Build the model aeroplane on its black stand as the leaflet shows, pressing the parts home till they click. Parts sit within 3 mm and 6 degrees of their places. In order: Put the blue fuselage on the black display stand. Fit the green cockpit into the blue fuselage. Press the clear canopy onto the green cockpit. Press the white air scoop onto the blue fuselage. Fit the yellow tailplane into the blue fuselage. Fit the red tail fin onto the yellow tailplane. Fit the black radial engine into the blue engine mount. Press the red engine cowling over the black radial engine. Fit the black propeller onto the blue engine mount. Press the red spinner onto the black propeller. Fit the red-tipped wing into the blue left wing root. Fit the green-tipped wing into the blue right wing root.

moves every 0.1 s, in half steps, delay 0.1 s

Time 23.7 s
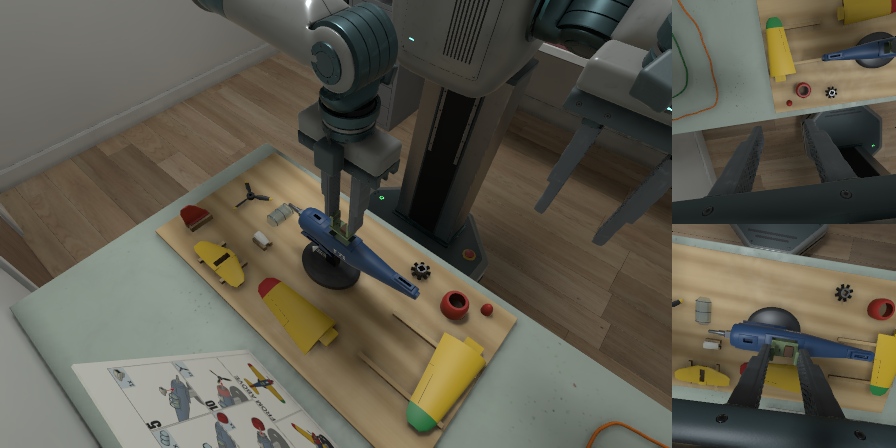C552 R506617342500600500575500434036e452548408 L568583316500600501426500567054e651535316

R499504503497500514500
R502506503496500519500
R502506503497500521500
R502508503498500516500
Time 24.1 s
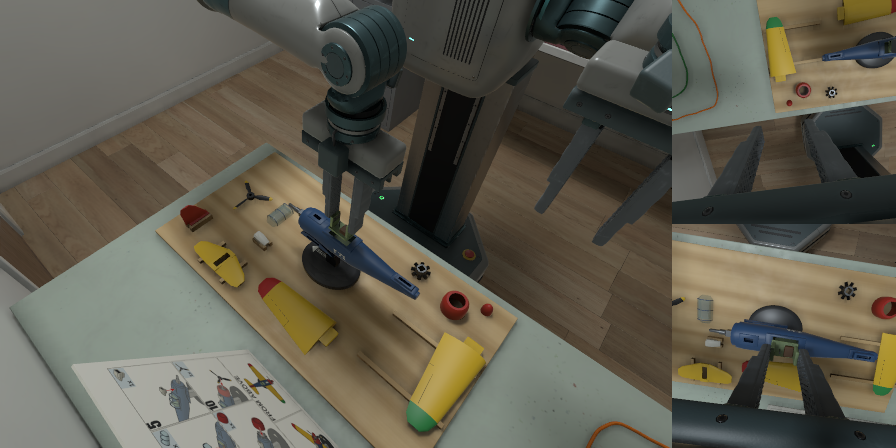C552 R506617342497600499575502434036e454546407 L568583316500600501426500567054e651535316

R499508503
R499510503
R499508503
R502504503
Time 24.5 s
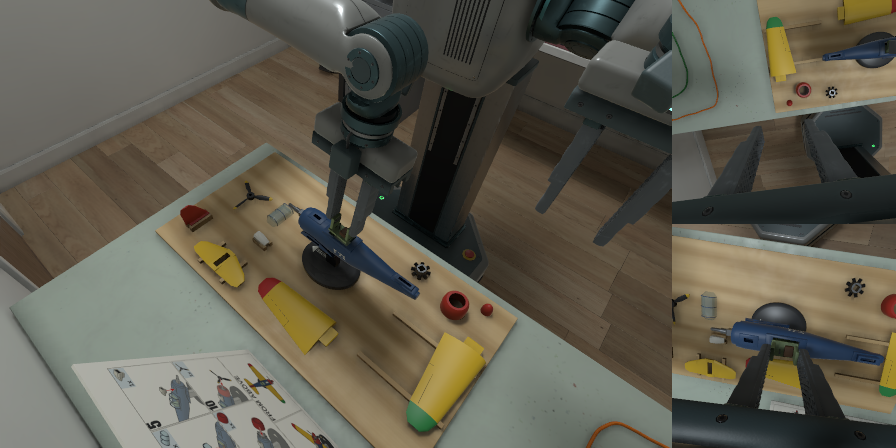C552 R506619342488599498574508433036e456545406 L568583316500600501426499567054e651535316

R504500502
R507500503
R505500504499500498500
R502500503500500493500
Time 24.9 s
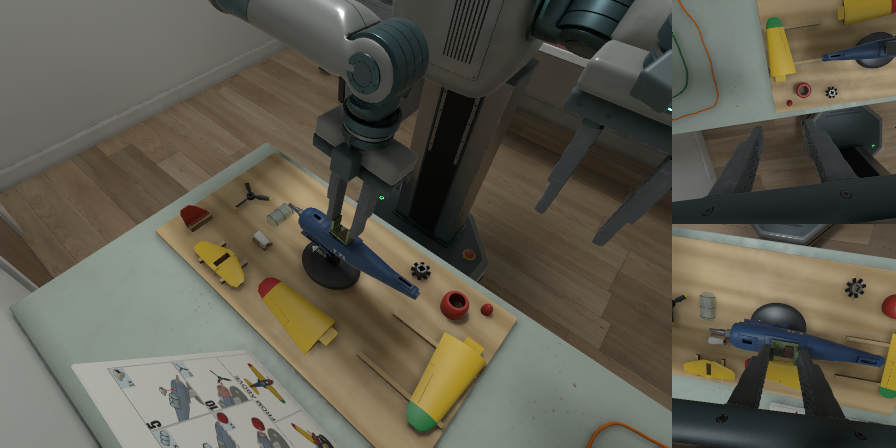C552 R507620342488599498574508433036e456546405 L568583316500600501426500567054e651535316

R498502501503500486500
R498504501504500481500
R498506501505500478500
R498508501
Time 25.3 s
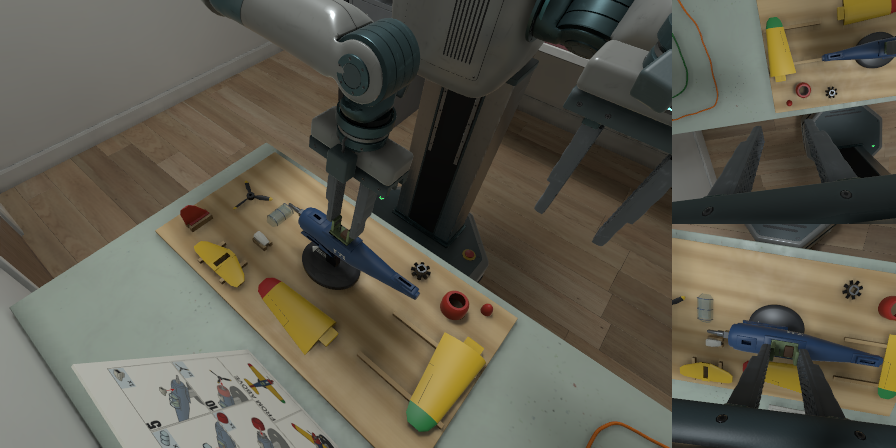C552 R506620342493600500575505434036e455548406 L568583316500600501426500567054e651535316

R499508503
hold
hold
hold
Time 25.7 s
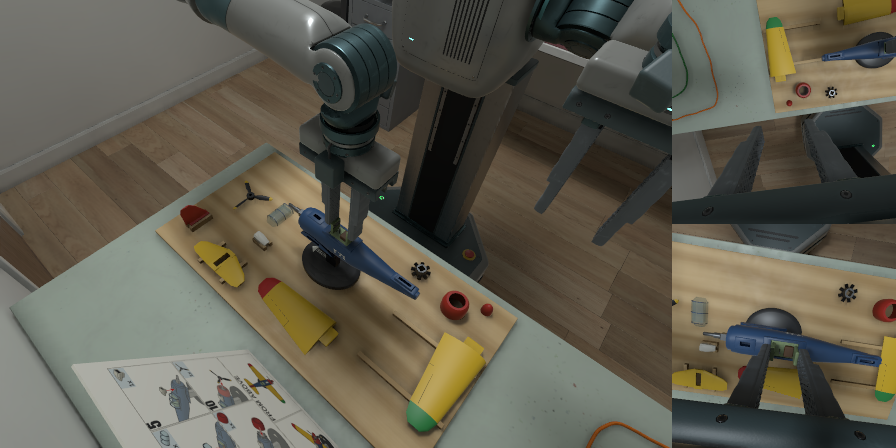C552 R506621342500600501575501434036e452551407 L568583316500600501426500567054e651535316

hold
R501506502
R499510503
R499516503
R499516503
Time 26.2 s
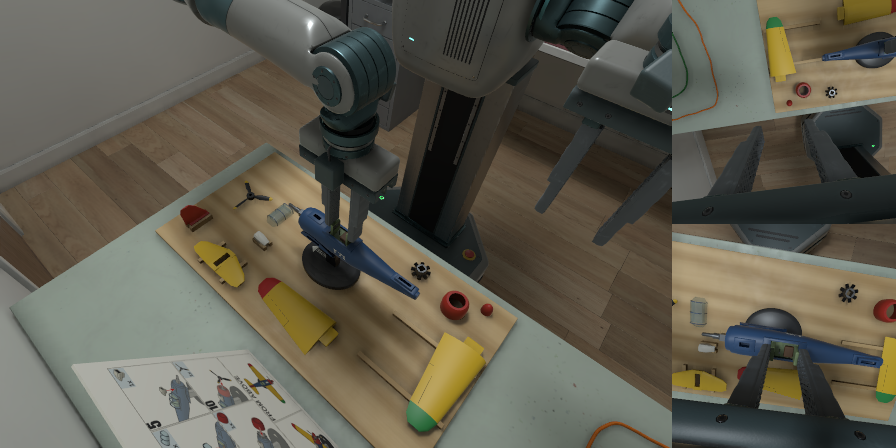C552 R506622342500600501575501434036e452551407 L568583316500600501426500567054e651535316

R499518503
R501516502
R501514502
R501512502
